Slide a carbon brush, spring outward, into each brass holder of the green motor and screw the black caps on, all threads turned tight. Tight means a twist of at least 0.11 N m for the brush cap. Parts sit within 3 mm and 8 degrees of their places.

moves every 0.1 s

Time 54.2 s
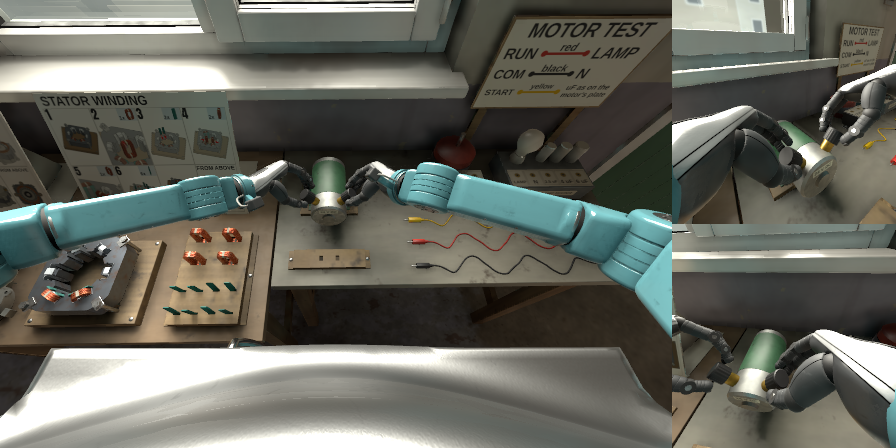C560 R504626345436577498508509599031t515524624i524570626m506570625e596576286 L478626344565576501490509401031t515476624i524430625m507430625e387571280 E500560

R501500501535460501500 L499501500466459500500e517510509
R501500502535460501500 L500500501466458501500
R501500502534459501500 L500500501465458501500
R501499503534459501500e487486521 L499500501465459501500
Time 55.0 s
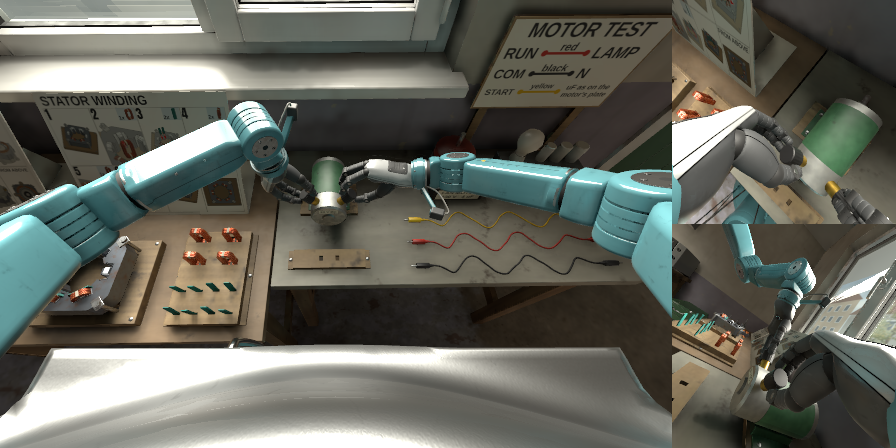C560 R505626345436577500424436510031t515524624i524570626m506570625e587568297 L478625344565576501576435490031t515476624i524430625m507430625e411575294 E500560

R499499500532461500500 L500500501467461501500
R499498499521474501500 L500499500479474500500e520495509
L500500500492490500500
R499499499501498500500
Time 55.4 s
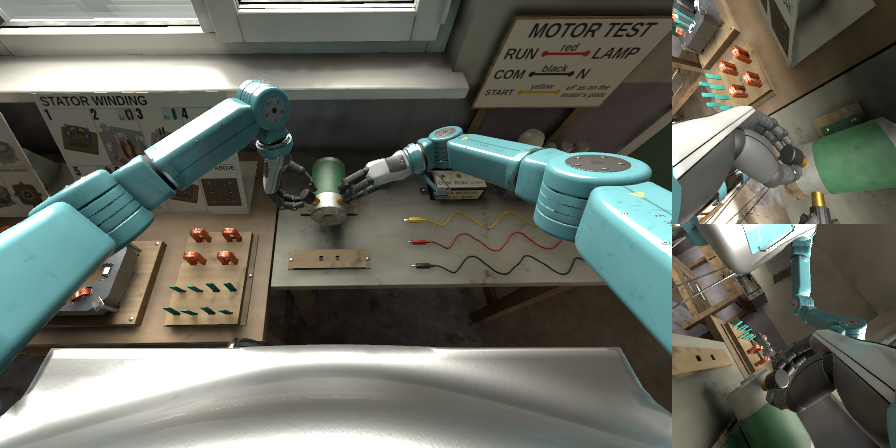C560 R505626345435576499430440461031t515524624i524570626m506570625e573568302 L478625344565576501570440539031t515476624i524430625m507430625e420574298 E500560

R499499500t501502500i500497500m500498500 Lt500497500i500502500m500503500
Rt501505500i500494500m500495500 Lt500495500i500505500m500505500
Ri500494500 Lt500495500m500505500
Rt500504500i500495500m500495500 Lt500495500i500505500m500505500
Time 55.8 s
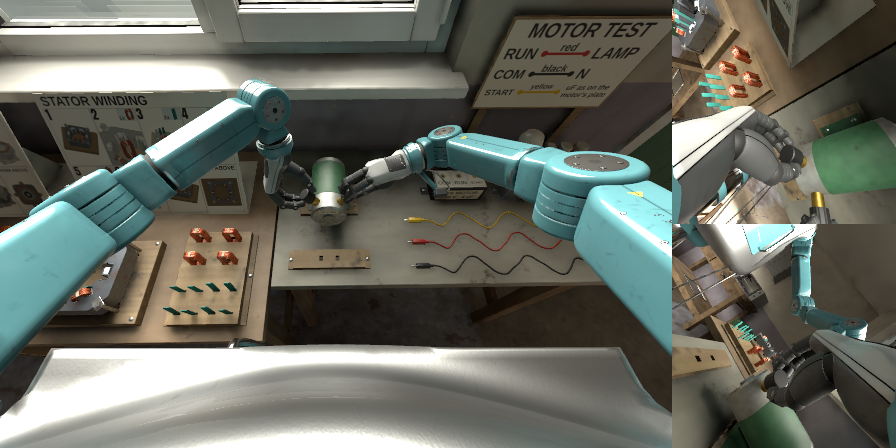C560 R505626345436577499430440461024t515527624i524566626m506566625e572568302 L478626344565576501570440539024t515472625i524433626m507434626e420574298 E500560

Ri499497499m500499499 Lt500495498i499503499m500503498
Rt501511497i499493498m500496498 Lt501484495i499507498m499507497
Rt502520493i498490496m499492496 Lt503475491i498512496m499512495
Rt502523492i498488496m499490496 Lt503474491i498513496m499513495
R500500500498502500500t502522492i498487496m499489496 L500499500501502500500t503474490i498514495m500514494
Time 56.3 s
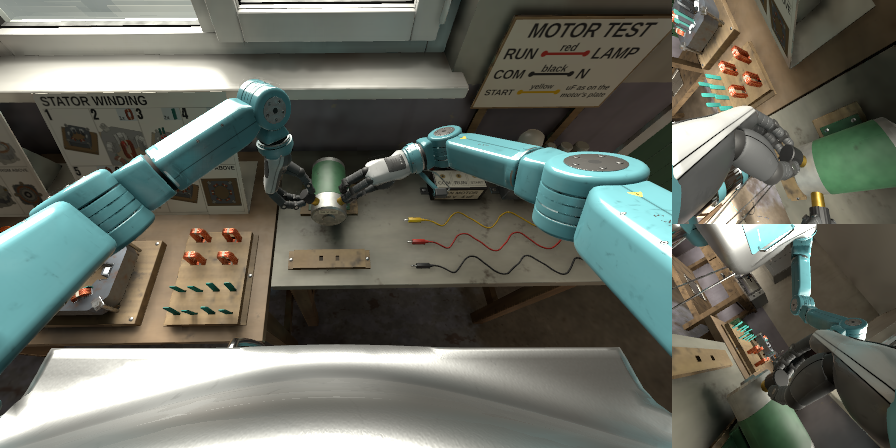C560 R505626345436577499430440461019t515530624i524564625m506564624e572568302 L478626344564576501570440539020t515469624i524434625m506435625e420574298 E500560

R500500500487515500500t502518495i498489497m500492498 L499500500513515501500
R499500500474531500500 L499500500526531501500m500513495
R500500500468540500500t502517495 L499500500533539500500i498513496
R500500500466541500500t502519494m500492497e544497480 L499500500534541500500t503476491
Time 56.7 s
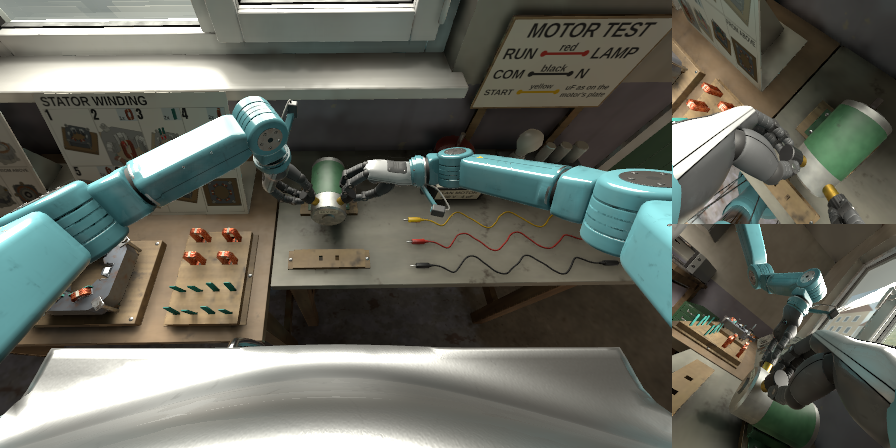C560 R505626345436576499425437519019t515529624i524564625m506564625e587569297 L478626344564577501575437481019t515469624i524435625m506435625e411575294 E500560

R499501500465541500500 L499500501535541500500e463499483
R499501500465541499500t502521493i498488497 L499500501535541500500t502478492i498512497m499512495
R499500500466541499500 L499500501535541500500i498511497m500511496
R499500500466541499500t502519494i498490497 L500500501535541500500t502479493m500510496
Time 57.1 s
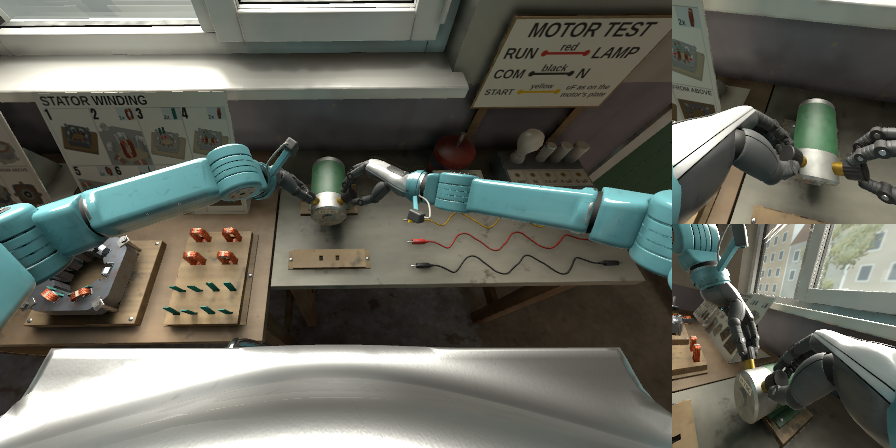C560 R505626345436577499457466584019t514529624i524563626m506564625e599568289 L478626344564577501543466416019t515470624i524435625m506436625e397574286 E500560

R499501500466540499500t503518495m500493498 L500500501534541500500t502480493i498510497e473493482
R499501500466540499500t503516495i498491497m500494498e492519492 L500500501534541500500t502481493
R499501500466541500500 L500500502535541500500t501481494m500509496
R499501500466541499500t503515495i499491497e476512509 L500499501535541500500
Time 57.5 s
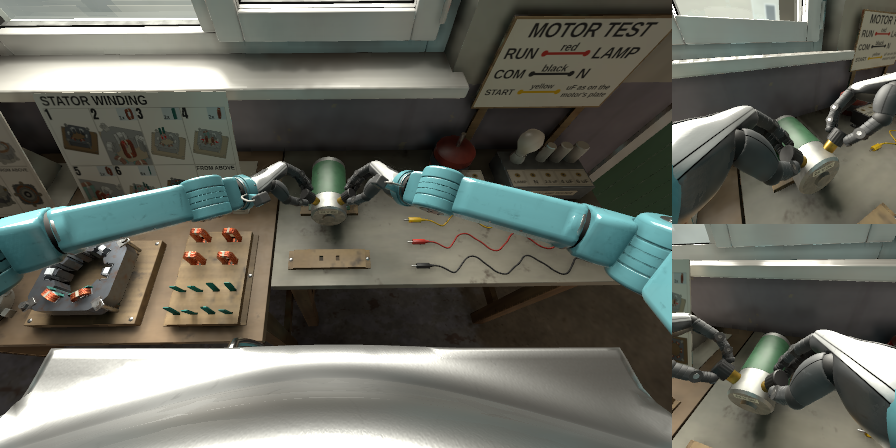C560 R505626345435576498515515598020t515530624i524564626m506564625e597576285 L478626344564577502484515402020t516470624i524435625m506436625e387571280 E500560

R499501500466541499500 L501499501534541500500t501478493
R499500501466541499500e466503519 L501499502534541500500
R499500501466541499500t502517495i498490497m500493497 L501499501534541500500
R499500501466541499500t502518495i497489497m500492497 L501499501534542500500
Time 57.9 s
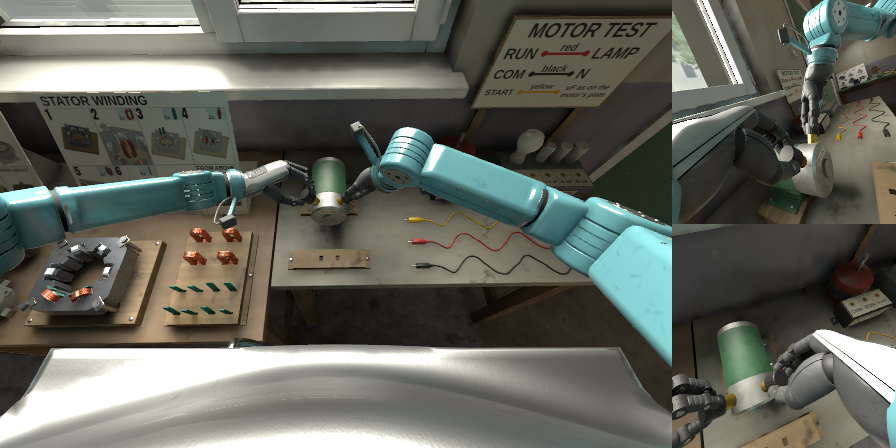C560 R505626345435576499564555554019t515529624i525564626m507564625e584578292 L478626345564577502435555447020t516470624i524435625m506436625e390566286 E500560

R499500501465541499500t503519494 L501499501534542500500
R499500501465540499500e461495516 L501499501534541500500
R499500501466540499500m499493497 L502499501534541500500
R499500501467539499500t502515496i499492497m499494498 L502499500532540500500t501483494i499509497m500508497
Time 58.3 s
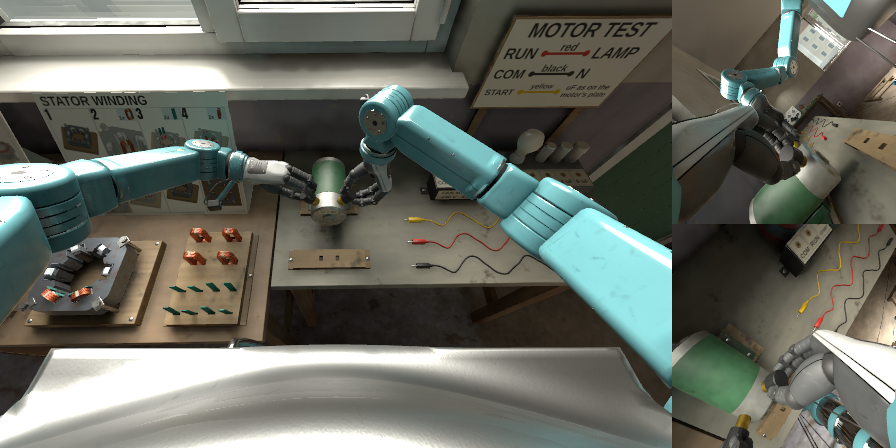C560 R505626345436576499575563479019t515529624i524564626m506564625e567577298 L478626345564576502425562523020t516470624i524435625m506436625e406567296 E500560

R499500500477527500500t501506499i500497499m500498499 L501499500522527500500t500494498i500503499m500503499
R499500500490512500500t500499500i500501500m501500500 L501499500510513500500t500501500i500499500m500499500
Rt500499500m501501500 Lt500501500m500499500
R499500500500501500500t500498500i499502500m500502500 Lt500501500i499498500m500498500
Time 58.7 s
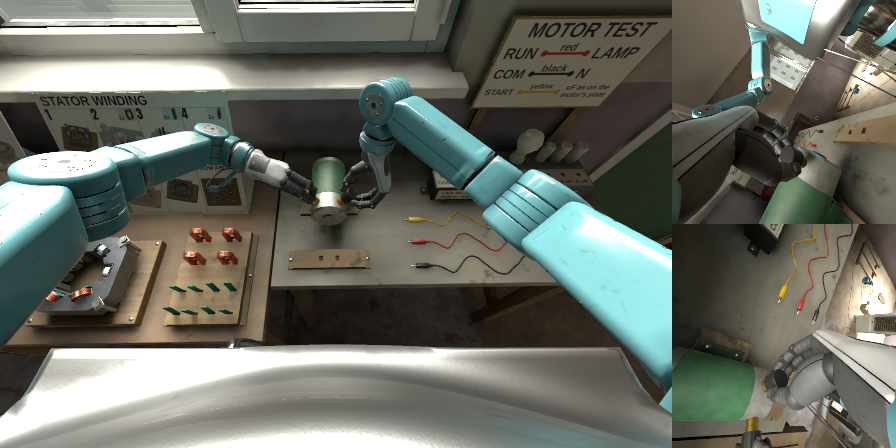C560 R504626345435576499569558456023t515527624i524566626m507566625e561575300 L478626345565576501432557546024t516472624i524433625m506434625e417567301 E500560

Rt500498500i499502500m500502500 Lt500501500i500498500m500498500
R500501500500500500500t500496500i500504500m500504500 Lt500503500i500496500m500496500
Rt500497500i500503500 Lt500503500i500498500m500498500
R500500500502498500500i500503500m500502500 L501500500499498500500
